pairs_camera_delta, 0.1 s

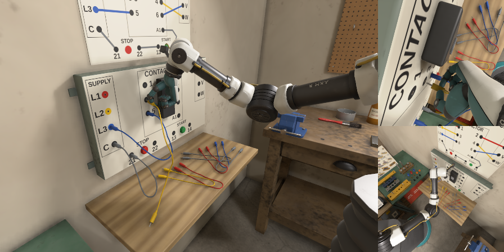R -139 -75 745, -76 65 -1, 39 48 79, 1, tips 18 35 107, 19 56 108, 6 45 62, -10 43 56, -22 42 51. Base. Camera 549, -2 -91 -41

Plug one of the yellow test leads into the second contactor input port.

position x=-1 y=+0 z=+4 rotation rx=+0.1 ry=-0.3 rz=+0.1 grip=-1 thumb thumb_x=+1 thumb_y=+7 thumb_z=-3 index index_x=+1 index_y=-8 index_z=-5 middle middle_x=+0 middle_y=-1 middle_z=+0 ring ring_x=+0 ring_y=+0 ring_z=+0 little little_x=+1 little_y=-1 little_z=+1 | base forward=+0 left=+0 turn_left=+0.0
